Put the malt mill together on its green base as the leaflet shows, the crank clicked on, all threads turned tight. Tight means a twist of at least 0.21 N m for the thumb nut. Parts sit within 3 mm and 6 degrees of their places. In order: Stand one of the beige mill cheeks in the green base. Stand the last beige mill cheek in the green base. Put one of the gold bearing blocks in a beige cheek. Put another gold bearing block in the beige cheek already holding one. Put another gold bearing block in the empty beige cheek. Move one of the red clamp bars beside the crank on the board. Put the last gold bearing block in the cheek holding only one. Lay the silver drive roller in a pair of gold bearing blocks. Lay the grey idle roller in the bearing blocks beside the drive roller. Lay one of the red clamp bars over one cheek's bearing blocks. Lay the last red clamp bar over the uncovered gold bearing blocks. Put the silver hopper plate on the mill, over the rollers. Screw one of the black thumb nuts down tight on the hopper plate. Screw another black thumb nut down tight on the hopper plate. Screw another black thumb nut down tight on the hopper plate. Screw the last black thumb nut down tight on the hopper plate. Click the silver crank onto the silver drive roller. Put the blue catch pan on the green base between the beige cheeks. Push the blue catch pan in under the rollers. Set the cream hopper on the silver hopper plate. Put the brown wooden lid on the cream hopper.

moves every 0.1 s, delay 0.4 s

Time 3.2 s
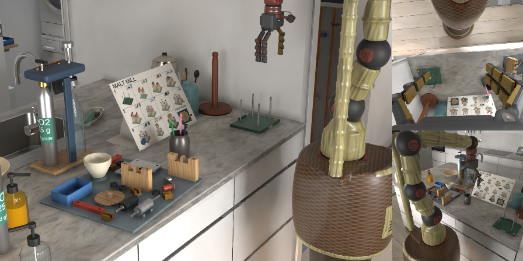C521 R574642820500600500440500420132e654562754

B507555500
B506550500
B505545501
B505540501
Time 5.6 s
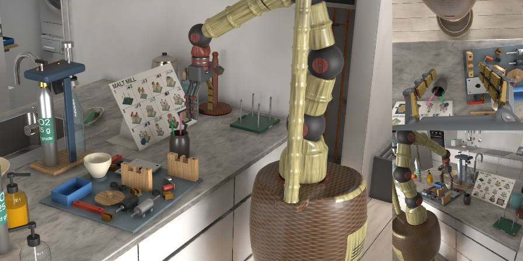C521 R507680767502600500445501416104e591563723

R488525495499499501466
R493518497
R496511499
R500505500
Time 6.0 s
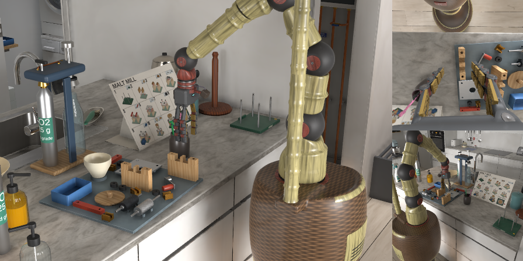C521 R496697763501600501448501414072e575567729

hold
R502499500
hold
hold
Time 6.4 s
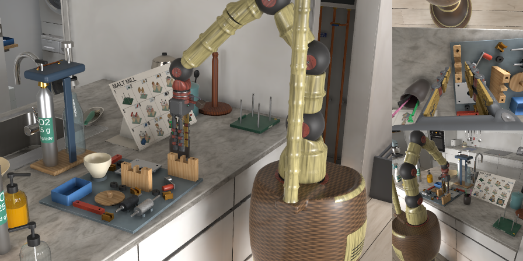C521 R492706761501600500449500414038e567570732

hold
hold
R502498500
R503497500
hold
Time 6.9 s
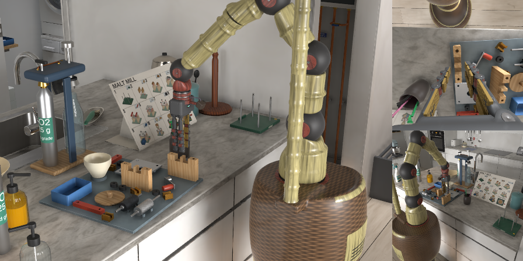C521 R492706761500600500449500414038e567570732

R502497500
hold
hold
R501508501500500501500
R500518501
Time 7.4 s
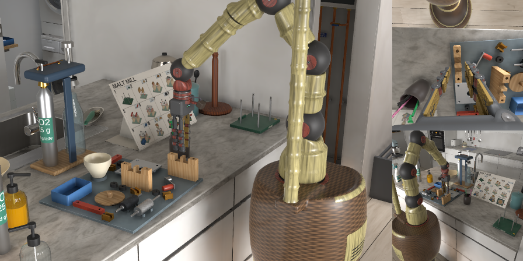C521 R492706761500600500449500414038e567570732

R500524500
R500524500501499501500
R502524500
R502522500
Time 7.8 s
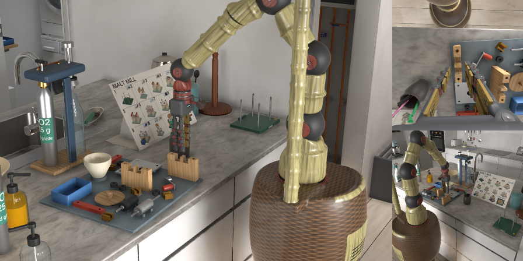C521 R492707761500600500449500414038e567570732

R502517500
R502512500
R501504500
hold
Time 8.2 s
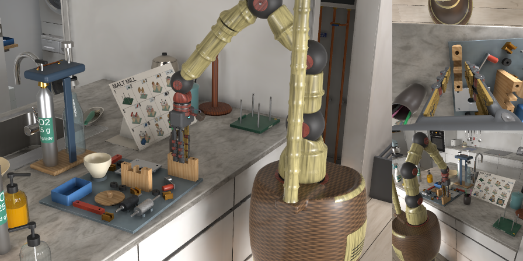C521 R492718761499600500450500413038e560573734

hold
R502499500500500500475
hold
hold
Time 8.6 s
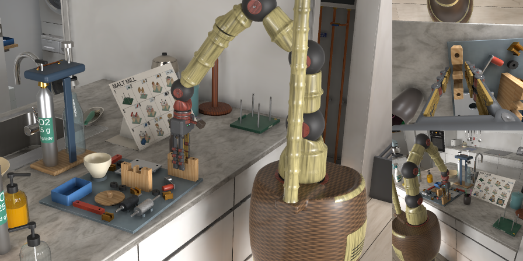C521 R492724761499600500450500413038e556576736

hold
hold
hold
hold
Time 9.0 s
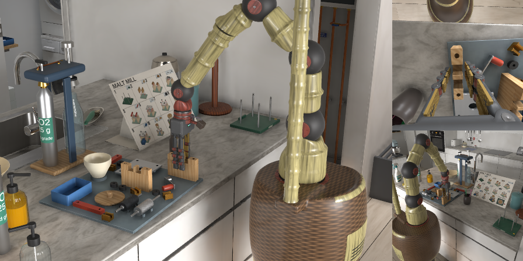C521 R492724761499600500450500413038e556576736

hold
hold
hold
R501494500
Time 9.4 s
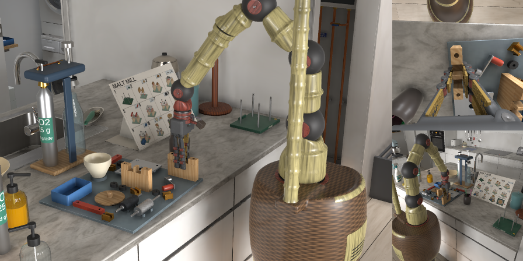C521 R492724761499600500450500413022e556576736

R501488501
R501483501
R501480500
R501482500
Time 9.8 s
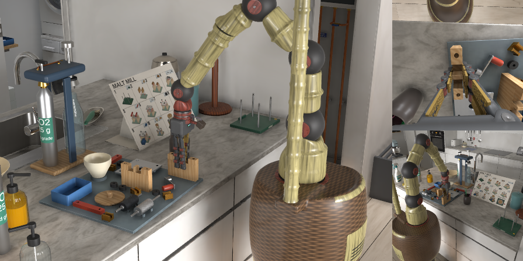C521 R492724761499600500450500413021e556576736

R501487500
R501492500
hold
hold
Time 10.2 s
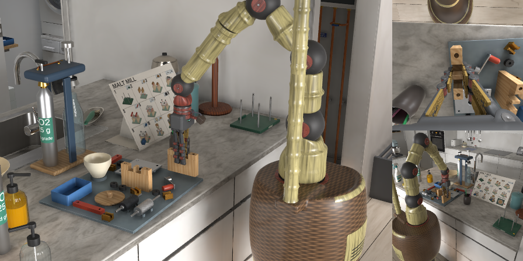C521 R492719761499600500450500413021e560574734

hold
R507493509
R513489520
R521487534
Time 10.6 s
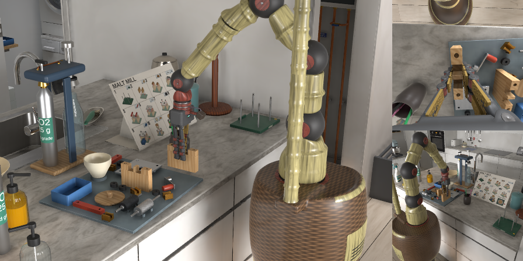C521 R492715761499600500450500413021e562573734

R527487545500501500500
R531487553
R533486557
R534486558501501499500
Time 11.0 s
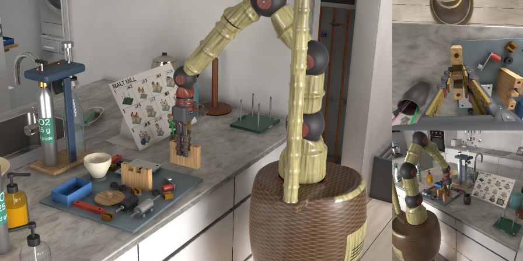C521 R495713766499600500450500413021e564572734

R534486558
R534487558
R534487558501501499500
R534487558
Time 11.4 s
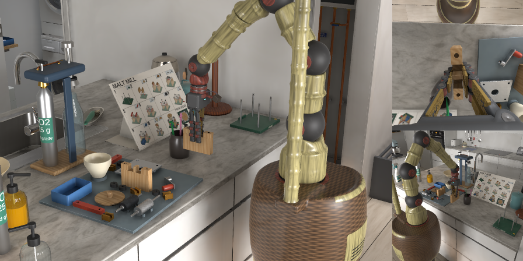C521 R508708789498600499449498414021e570570740

R534486558501501499500
R534486558
R534487558502501499500
R534486558
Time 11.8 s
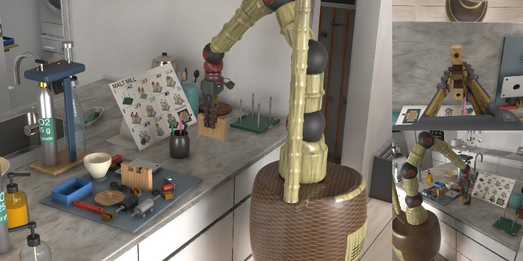C521 R520703811499600499448498415021e574571747

R534486558501501499500
R533486558
R533487558501501500500
R533487558
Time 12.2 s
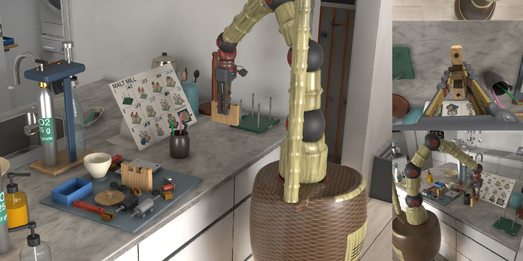C521 R536697839499600500447499415021e576573758

R533487557501501499500
R533489557501501499500
R533492557
R532494556502501500500
